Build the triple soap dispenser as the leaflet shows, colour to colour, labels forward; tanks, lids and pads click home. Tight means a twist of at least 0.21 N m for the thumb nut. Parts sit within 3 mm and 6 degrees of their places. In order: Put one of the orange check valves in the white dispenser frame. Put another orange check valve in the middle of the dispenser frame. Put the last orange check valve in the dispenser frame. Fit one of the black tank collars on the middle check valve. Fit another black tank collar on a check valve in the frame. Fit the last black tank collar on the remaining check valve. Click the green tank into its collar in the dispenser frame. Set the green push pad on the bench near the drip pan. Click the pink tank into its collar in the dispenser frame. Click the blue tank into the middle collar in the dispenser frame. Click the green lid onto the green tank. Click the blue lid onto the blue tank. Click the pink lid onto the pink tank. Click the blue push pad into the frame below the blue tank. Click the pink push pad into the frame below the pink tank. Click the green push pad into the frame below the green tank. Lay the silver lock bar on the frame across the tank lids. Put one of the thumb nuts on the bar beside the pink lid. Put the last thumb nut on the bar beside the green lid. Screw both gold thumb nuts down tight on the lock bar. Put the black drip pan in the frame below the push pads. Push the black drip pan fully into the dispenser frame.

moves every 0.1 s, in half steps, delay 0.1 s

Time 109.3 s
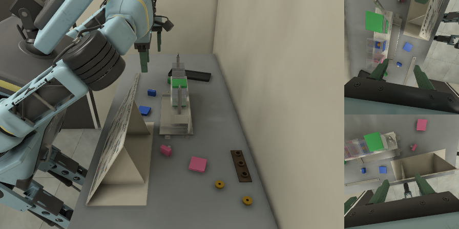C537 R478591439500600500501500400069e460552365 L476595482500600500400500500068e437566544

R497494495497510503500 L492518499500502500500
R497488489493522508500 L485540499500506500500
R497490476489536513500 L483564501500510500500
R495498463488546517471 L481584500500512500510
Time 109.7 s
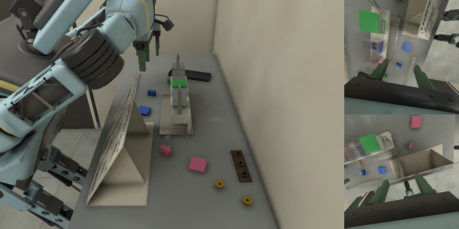C537 R477590437496600497489497401069e459552366 L474601481500600500400500503068e437568545

R495504456489554522500 L480596498500512500500e492538518
R493508456490556524500 L478600497500512500500e490536518
R493512458492556525500 L479602500500512500500e493542517
R492512460495554523500 L481602500500512500500e496542511
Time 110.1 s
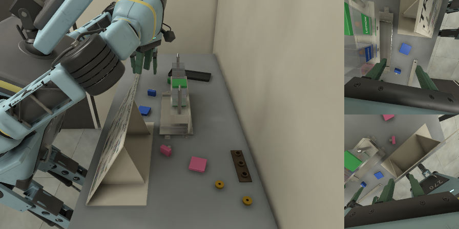C537 R476590429480598494456486411040e461553361 L470620481500600500401500511078e435576549

R493514462496554524500 L481602500502512501500e499538508
R494514467500554525500 L484600499500514500500e499540508
R494514467503552524500 L488598498500512500500
R495514469505552523500e498514430 L490592499500510500500
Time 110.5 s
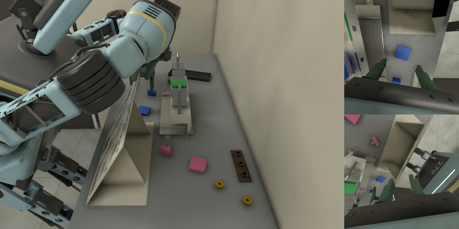C537 R474594420459591507425471440040e462556350 L465645481499600500403500522078e434585552

R495514471508552521500 L492570499500510500500
R495514471510550522500 L496546501
R496516473510548520500 L500522500501502498500
R497516478513548519500
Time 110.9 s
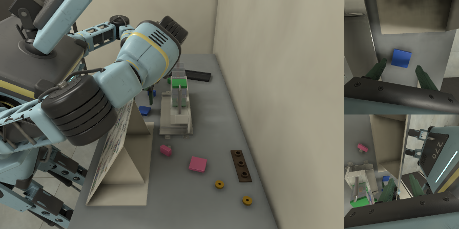C537 R473597413452582530413460470040e461560333 L464659481499600500404499528078e435592552

R495518482514546515500 L500500500500500500500
R494518486513540513500e472518432
R495516490510530509500
R497512497506520506500
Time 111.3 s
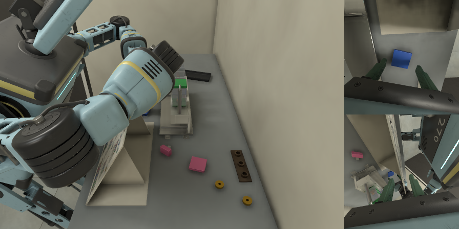C537 R472601409457573553413452495040e456566316 L464659481500600500404500528078e435593552

R498506499505510504500
R500502500502504501500
hold
hold
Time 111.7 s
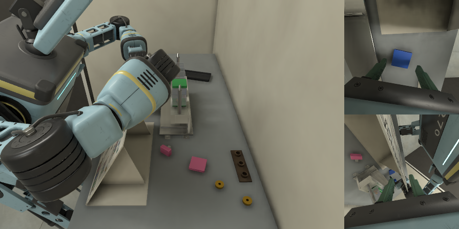C537 R472602409459571558413450500040e454567312 L464659481500600500404500528078e435593552

L500514500
L502530501
L502540501
L500540500500502500500
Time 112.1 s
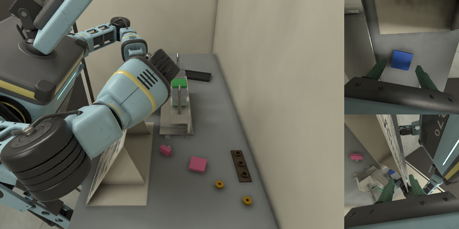C537 R472602409459571558413450500040e454567312 L464663481500600500404500528078e436594552

L500534500
L500524500e503504499
L500514500
hold
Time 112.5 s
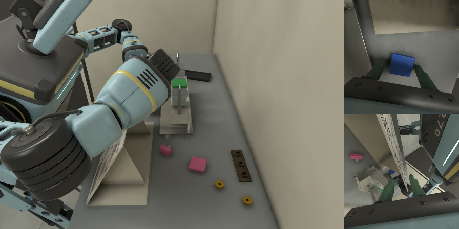C537 R472602409459571558413450500040e454567312 L464670481500600500404500529078e437597551

hold
L500498500500500500469
hold
L500500500
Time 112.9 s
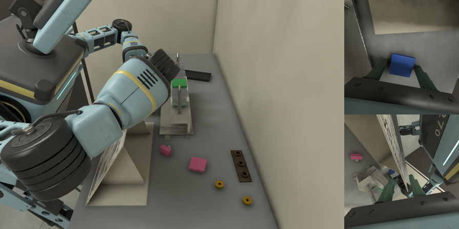C537 R472602409459571558413450500040e454567312 L464670481500600500404500529068e437597551

hold
hold
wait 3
L500482500500492500500
L500460500500482500500
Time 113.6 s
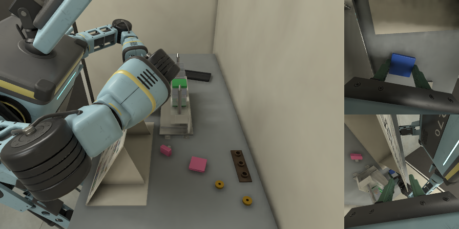C537 R472602409459571558413450500040e454567312 L464670481499600500404499528057e437597551

L504436501500466500500
L508416501500448500500
L513406500500438500500e499458497
L521404500499434502500e504452495
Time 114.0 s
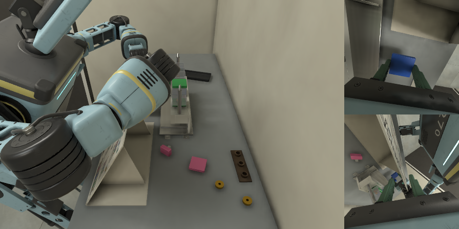C537 R472602409459571558413450500040e454567312 L465654481500600500400500497057e435592552

L530404499499434502500
L538406500500434500500
L546412500500434500500
L554416501500434500500
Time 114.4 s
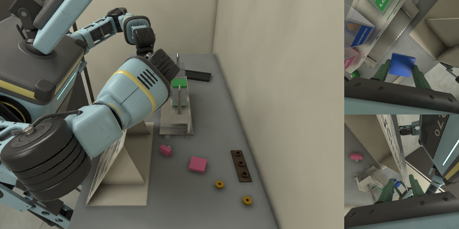C537 R472602409459571558413450500040e454567312 L473633481500600500414500448057e437583550

L561420501500434500500e522458471
L569428501500434500500e523456468
L580442501501436498500
L586460501503436499500
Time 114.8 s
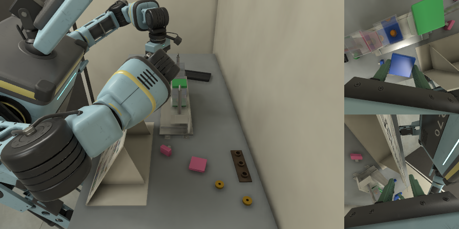C537 R472602409459571558413450500040e454567312 L487616481499600500451500413057e441574544

L588484501501438498500
L580506501501446498500
L550524501500462500500
L520530502501480498500
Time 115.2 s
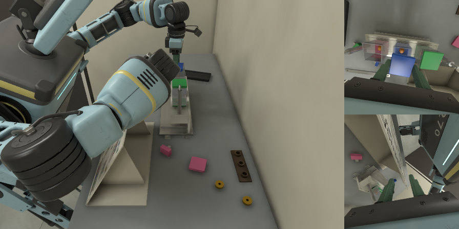C537 R472602409459571558413450500040e454567312 L505614481499600501493501400057e450571534

L506522502501492498500
L500508500
R500500500
hold
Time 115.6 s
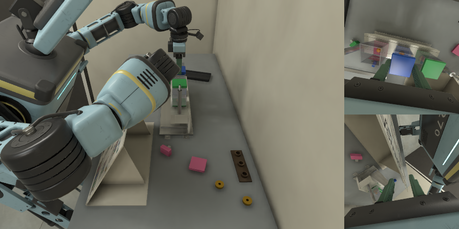C537 R472602409459571558413450500040e454567312 L506617481500600501499501400057e451573534

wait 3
L500502500497500497500e494494504
L501502498494498494500
L501502498492498493500
L500504500491500495500
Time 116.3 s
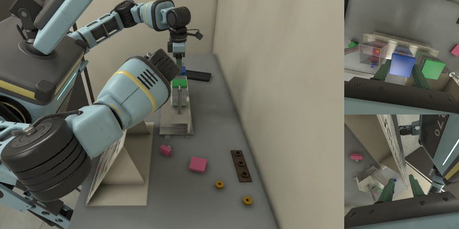C537 R472602409459571558413450500040e454567312 L507618481502600498499498400057e450572535

L500506500495500496500
L500508500
L499506502
L496502505
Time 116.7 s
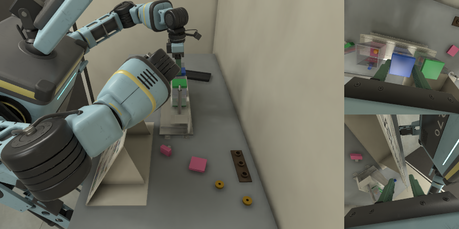C537 R472602409459571558413450500040e454567312 L506619481505600495499495400057e448574537

L497502503501500503500
L497504501504500506500
L501508498508500509500
L501508498508500509500
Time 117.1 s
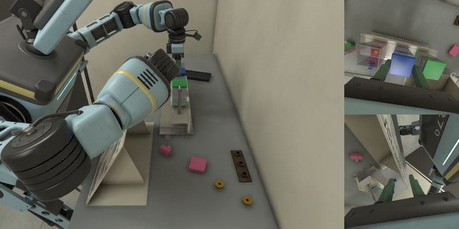C537 R472602409459571558413450500040e454567312 L506619481504600495499495400057e449574537

hold
L500502500502500501500
hold
hold
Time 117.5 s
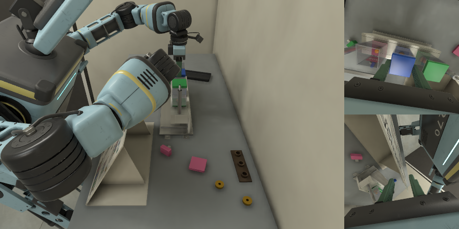C537 R472602409459571558413450500040e454567312 L506620481500600500499500400057e451573534

L500512500
L500522500
L500530500
L500538500
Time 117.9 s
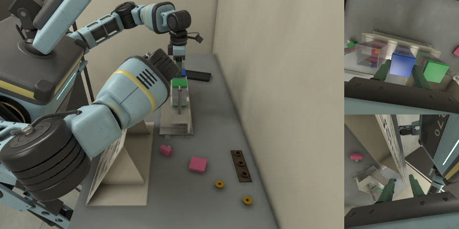C537 R471602409459571558413450500040e454567312 L507621481501600500499500400057e451574534

L498540499
L498538499
L498528499
L498518499
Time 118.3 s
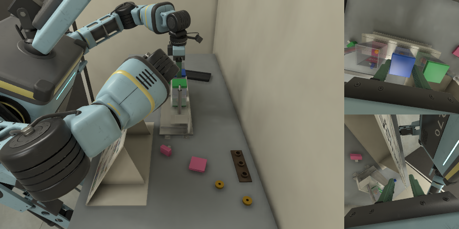C537 R471602409459571558413450500040e454567312 L507621481501600500499500400057e451574534

L498506499
L498498499
L498496499
hold
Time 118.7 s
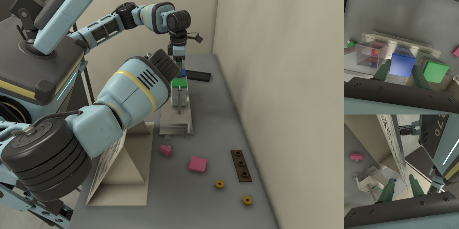C537 R472602409459571558413450500040e454567312 L507621481501600500499500400057e451574535

hold
R492512499
R484526499
R479536500
R477538499
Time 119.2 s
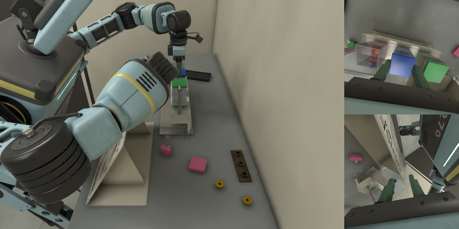C537 R470605409459571558413450500040e454568311 L507621481501600500499500400057e451574535

R479534500
R484528499
R490516499
hold
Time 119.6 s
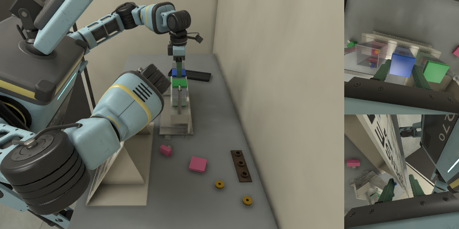C537 R466612409459571558413450500040e453571309 L507621481501600500499500400057e451574535

R500502500
R500500500500500500460
R500500500
hold
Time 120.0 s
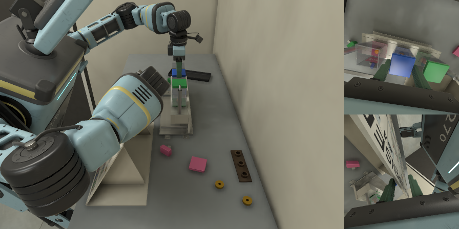C537 R466613409459571558413450500028e453572308 L507621481501600500499500400057e451574535

hold
hold
hold
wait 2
R497492484e489490490 L498498499499500504512
